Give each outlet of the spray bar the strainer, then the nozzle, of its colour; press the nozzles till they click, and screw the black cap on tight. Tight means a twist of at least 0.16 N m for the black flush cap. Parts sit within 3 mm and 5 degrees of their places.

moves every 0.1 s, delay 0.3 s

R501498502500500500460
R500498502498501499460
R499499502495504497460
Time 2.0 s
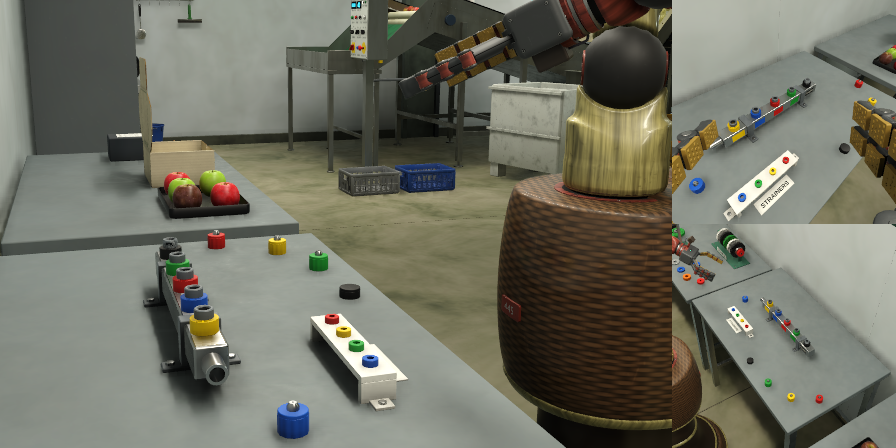C514 R526517492420543541541489591132e607440554

R499499502492507495500
R499500502489510494500
R499500502487511493460
R499500502486512493460
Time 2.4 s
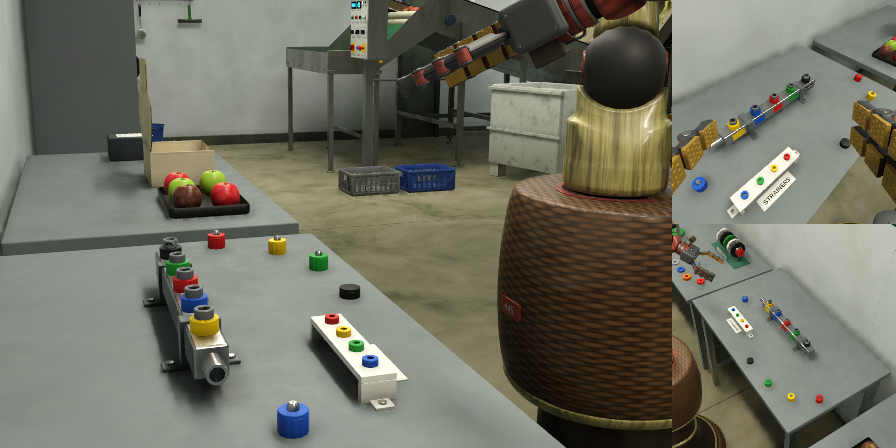C514 R525518492424549543545492589128e606439554

R500500502486513493460
R501501501487513494460
R502503500487514494460
R502504499487514495460
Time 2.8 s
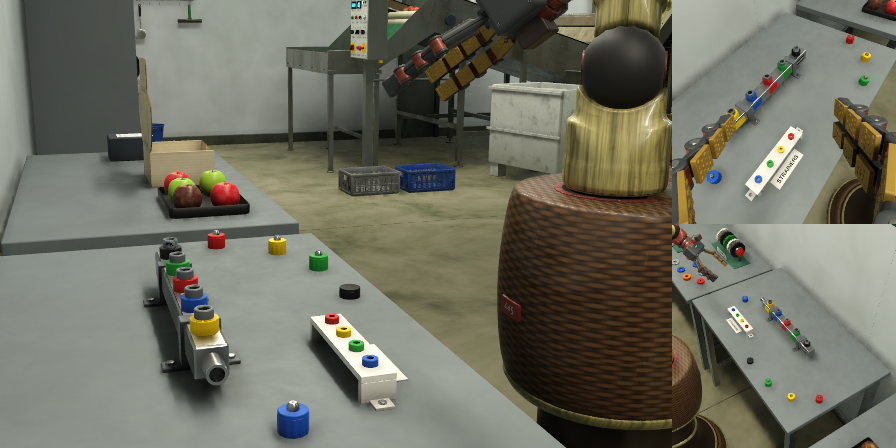C514 R524518493437564544560504580094e604438554

R502504498488515495460
R502506498488515496466
R501507497488515496500
R501508497489515496500
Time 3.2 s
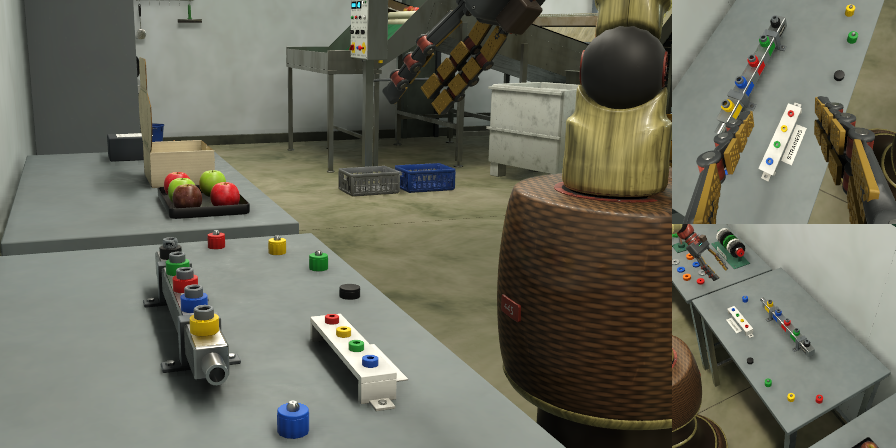C514 R525520492449575543573511567062e603437553

R501509496489516497500
R501511495489516497500
R500512495489516497500
R499513495489516497500
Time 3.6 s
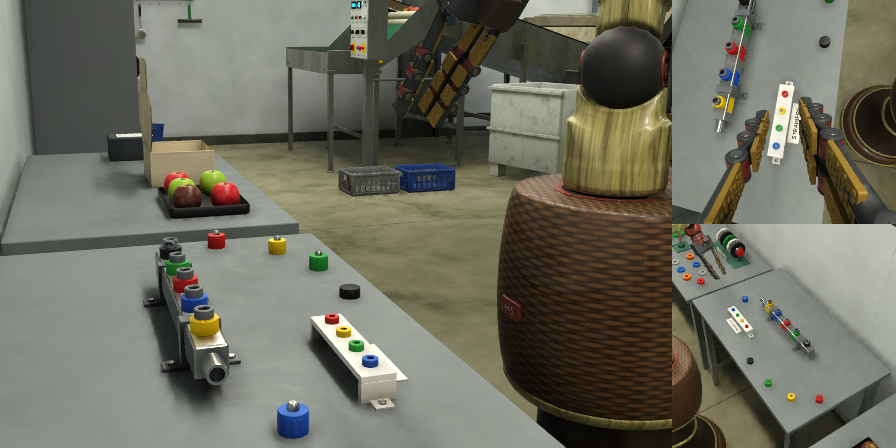C514 R525525490465585539588516544033e599437551

R499515495490517498500
R498517494490517498500
R497519494491517498500
R497521494491517498500
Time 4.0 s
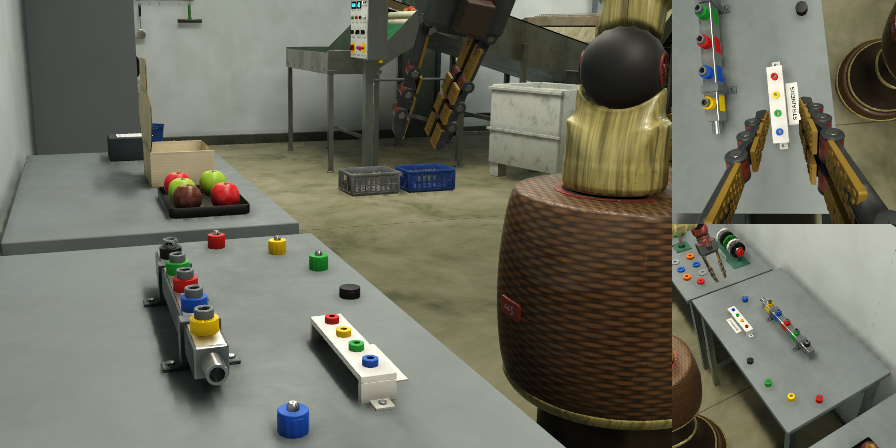C514 R524531487477592532597517519033e596439549

R496522494491517499500
R495524494491517499500
R494525494491518499500
R493527494492518499500
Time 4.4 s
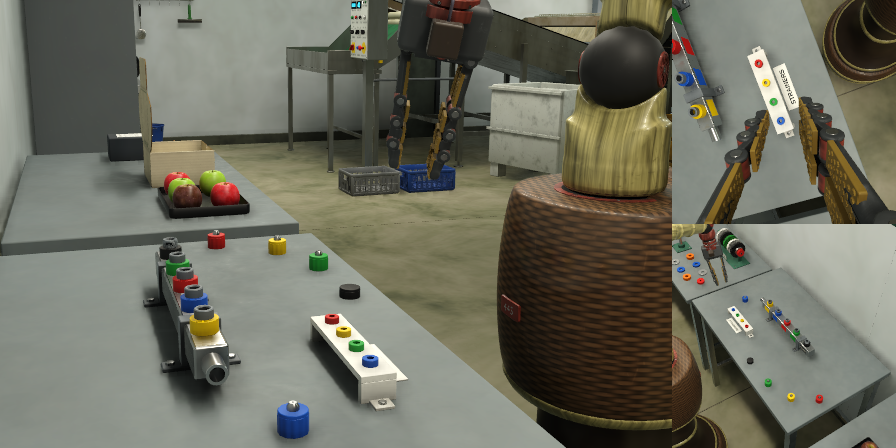C514 R523539484486596526599515496033e593440547

R492530495492518499500
R492532495492518499500
R490534495492518499500
R489535495492518500500
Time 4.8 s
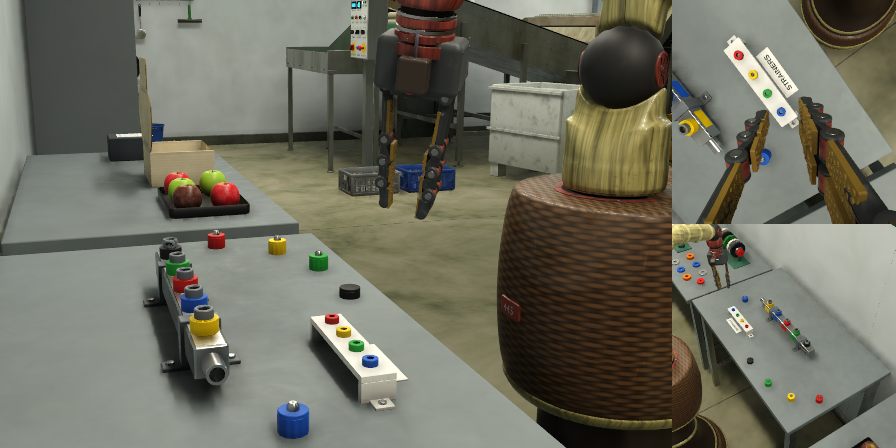C514 R519552481495599516593511466033e587445544

R489538496493518500500
R489539497493518500500
R489535497494516500500
R491528498495512500500
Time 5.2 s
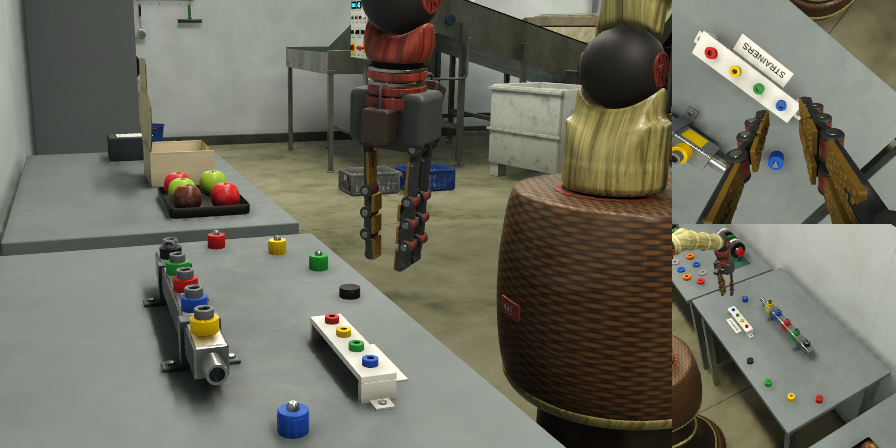C514 R514567478499600507581505442033e581451541

R495517500497507500500
Re501515503
R501498501499500501500
hold
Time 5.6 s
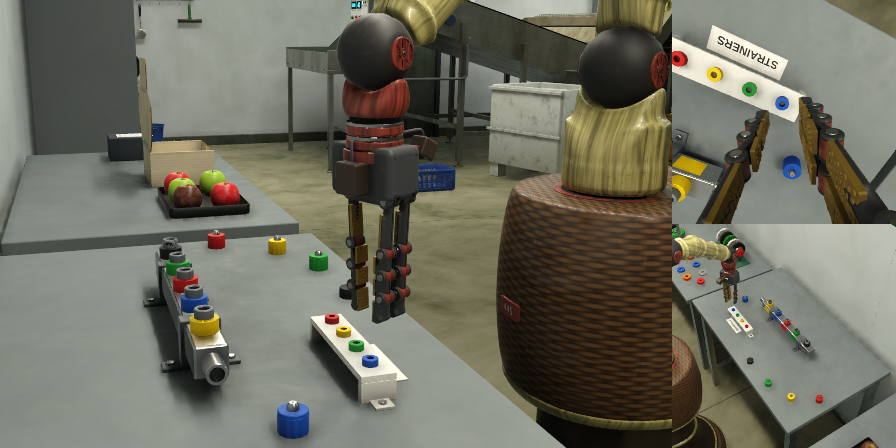C514 R510580477501600501569500428033e576456538

hold
R500504501
R500512501
R500520502
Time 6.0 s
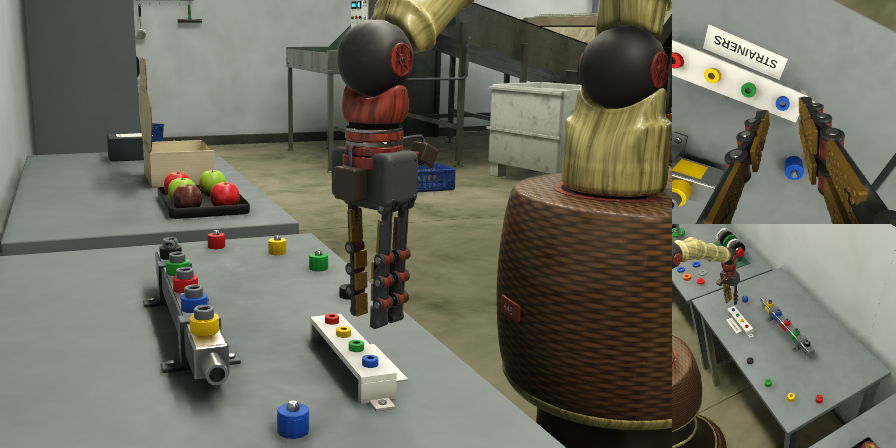C514 R511580477500600500569500427033e577457539

R500524502
R500524502
R501521502
R501513501
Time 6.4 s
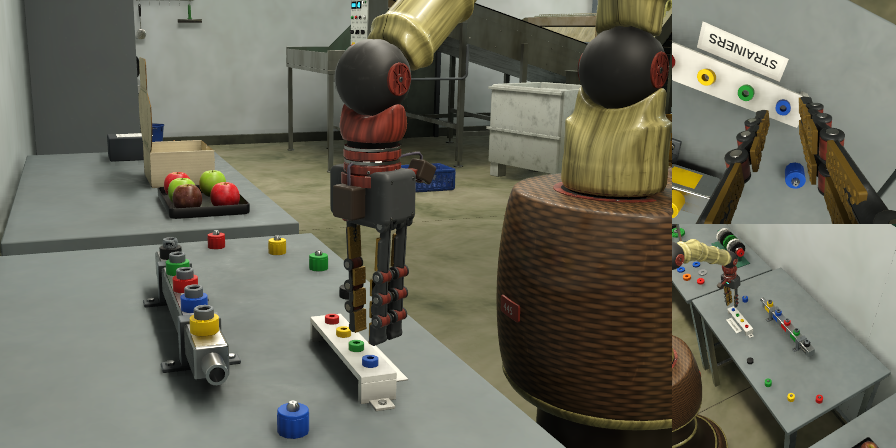C514 R510588477500600500569500428033e574461537

hold
R501498501499500501481
hold
hold
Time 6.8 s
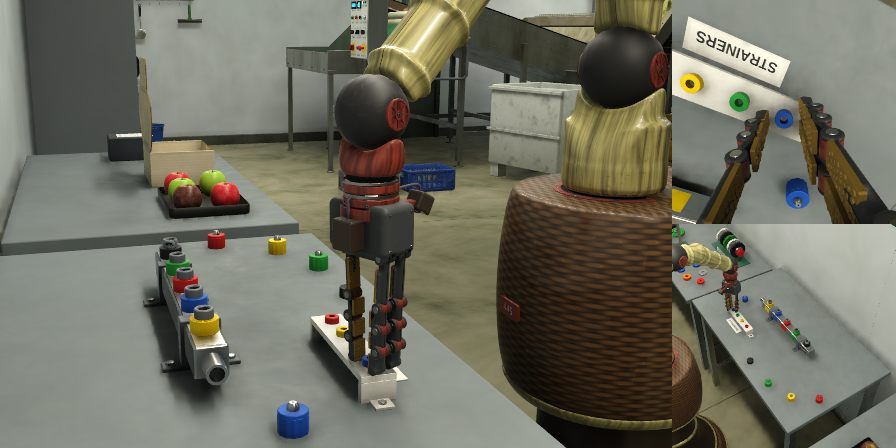C514 R510594477500600500569500428033e573463535

hold
hold
hold
hold
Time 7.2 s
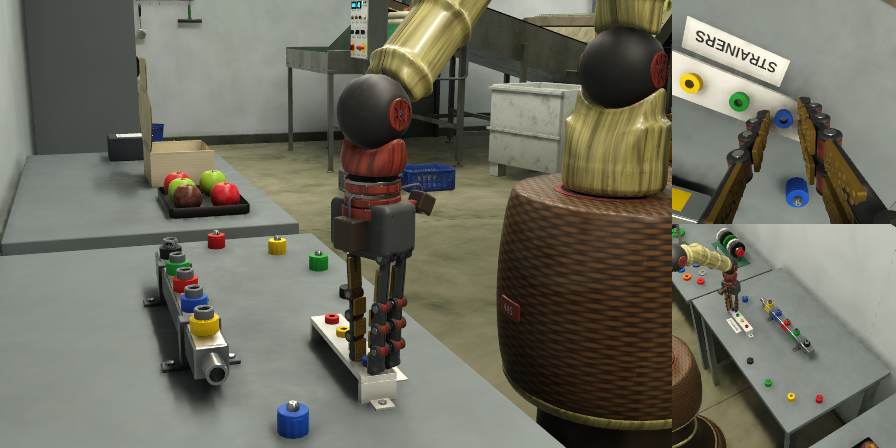C514 R510594477500600500569500428023e573463536

hold
R500498501500500500493
R500499501500500500504
hold
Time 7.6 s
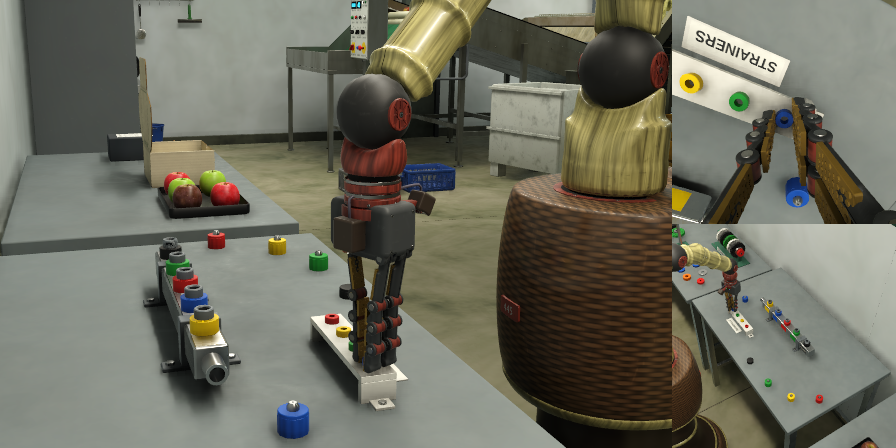C514 R510594477500600500569500428018e573463536

hold
hold
hold
hold
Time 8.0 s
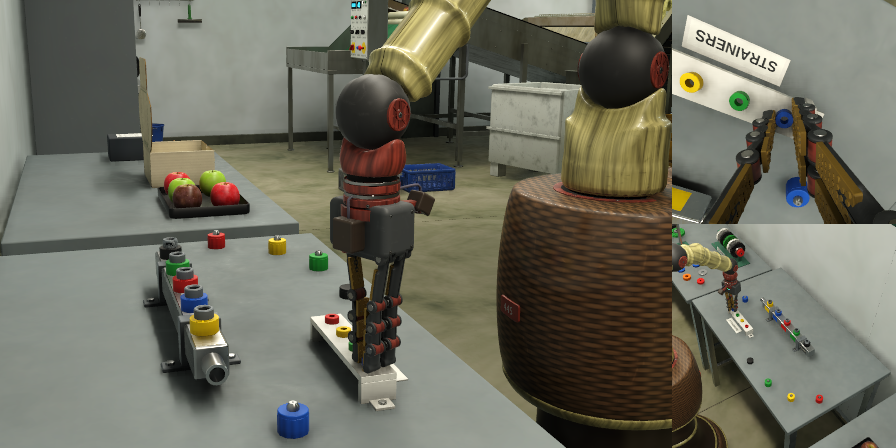C514 R510594477500600500569500428018e573463536

hold
R501491501
R501483501
R501477501
R500475502
R495466504500501500500
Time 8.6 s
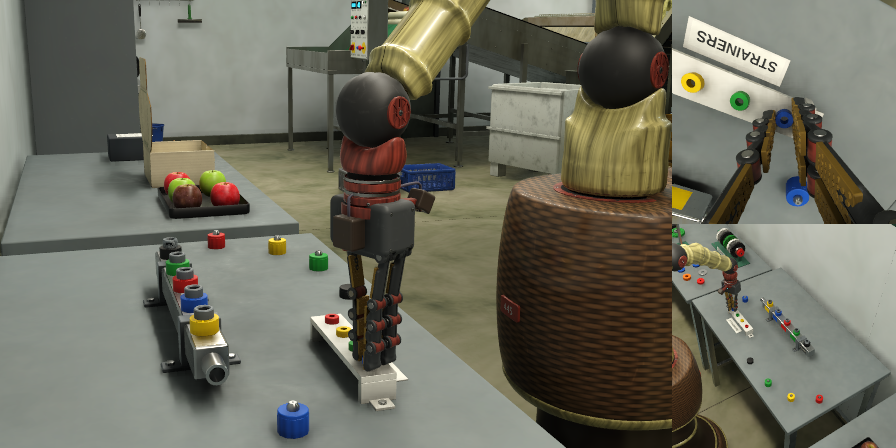C514 R510592477499600500569500428017e574462536

R488458507500503500500
R477458513500505499500
R466464518501507499500
R457475522501509500500
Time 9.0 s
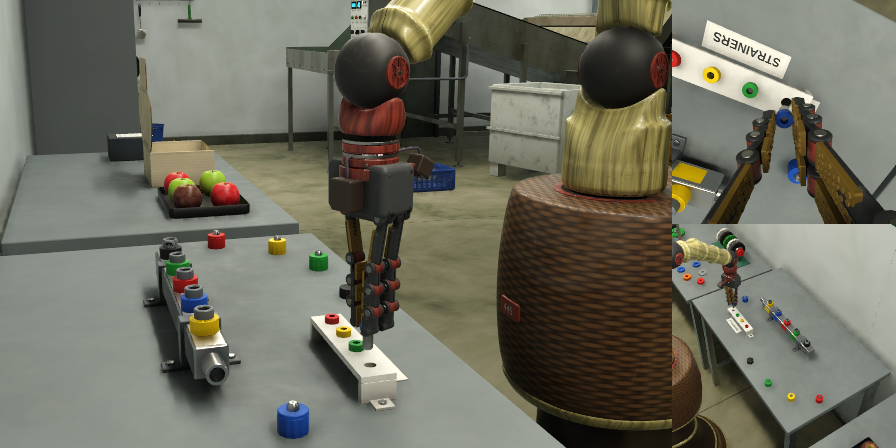C514 R508579478499600499568500426017e576456540

R453484524501510501500
R452491526500510501500
R452494527500509501500
R451497527500509501500
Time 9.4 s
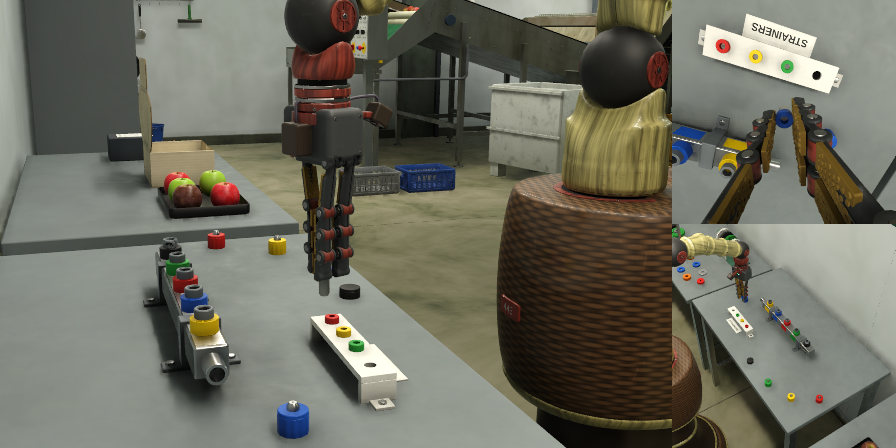C514 R491568486500600500558500419017e569454542

R451498526500509501500
R451499525500508501500
R454498525500507501500
R462498521500506501500
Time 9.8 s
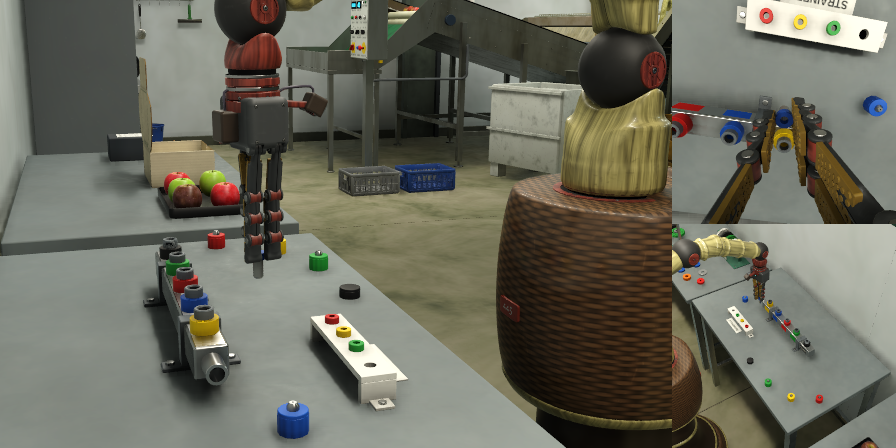C514 R470567497500600500547500412017e557457543

R473498515500504501500
R487498508
hold
hold
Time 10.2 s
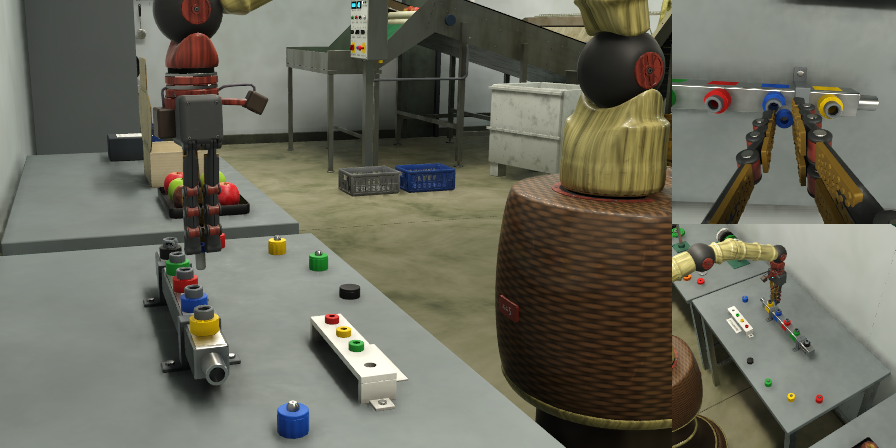C514 R454567505501600500539499408017e546462544

hold
hold
hold
R501498502
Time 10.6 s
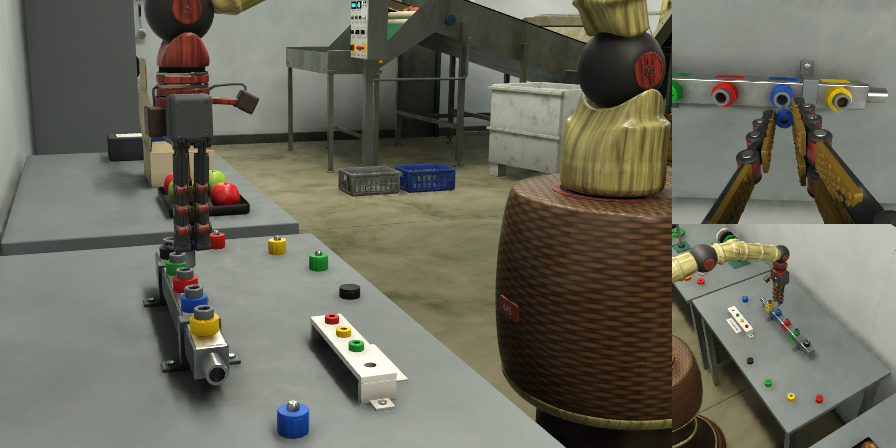C514 R453567506500600500539500408017e546462544

R501497502
hold
hold
R501498502
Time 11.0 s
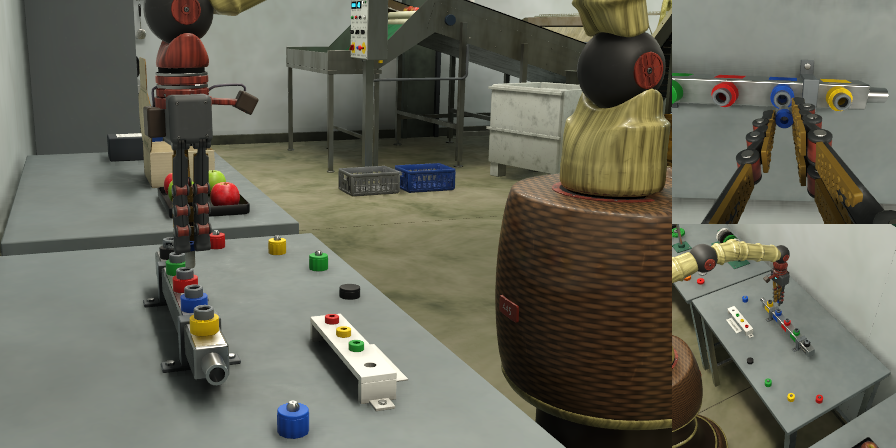C514 R453567506500600500539500408017e545462544

hold
R502502502
R502511503
R502517504
R502517503
R501514502
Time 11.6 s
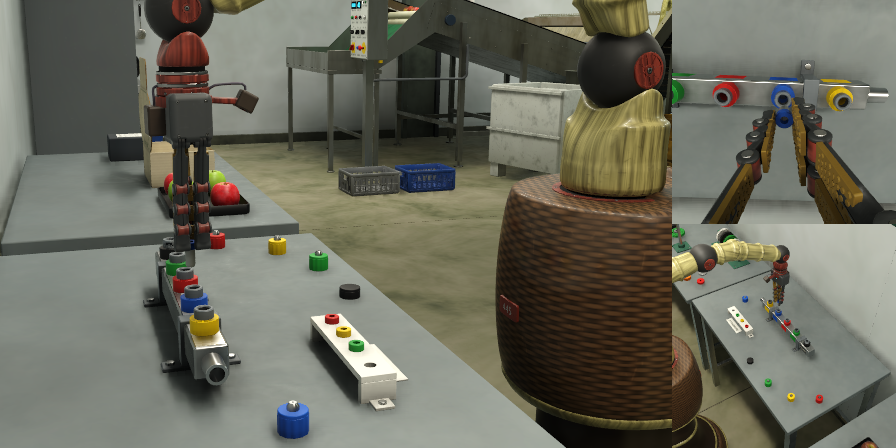C514 R453567506500600500539500408017e546462544

R502513502
R502513502
R501513501
R500509501
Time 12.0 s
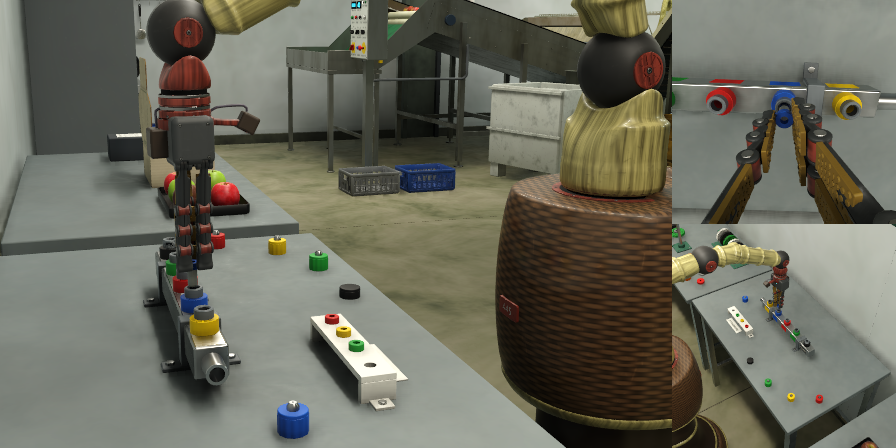C514 R453575507500600500539500408018e544466544

R500503501
hold
hold
R501499501500501500514
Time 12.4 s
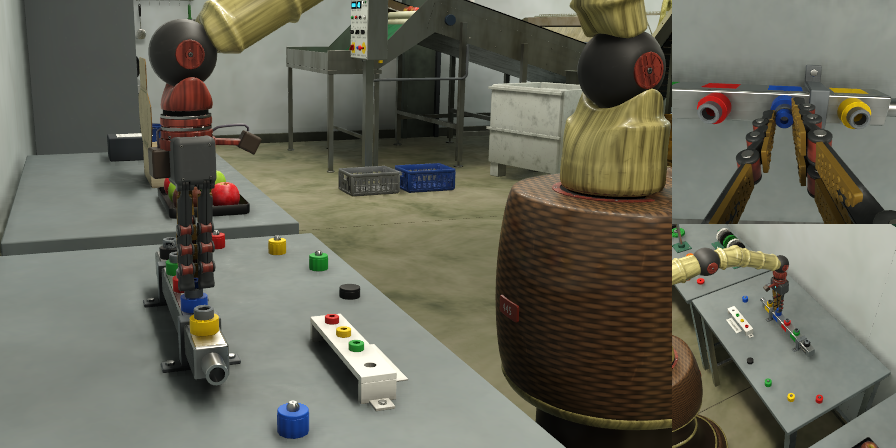C514 R453580507500600500539500408018e543467544

hold
R501499501500500500500
hold
hold
hold
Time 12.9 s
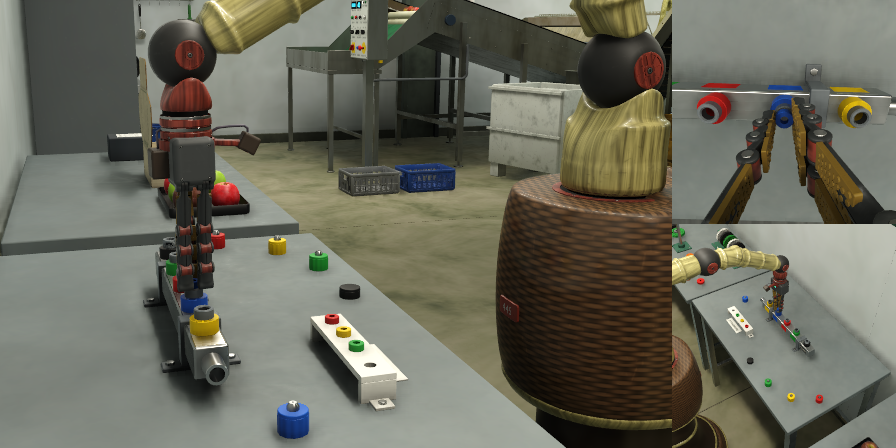C514 R453580507500600500539500408017e543468544

Re500509499
hold
hold
hold
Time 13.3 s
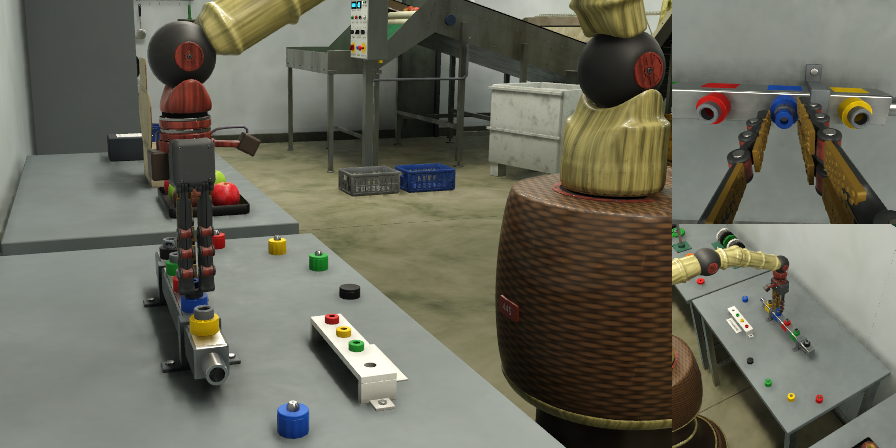C514 R453580507500600500539500408032e543468544

hold
hold
hold
R502498502
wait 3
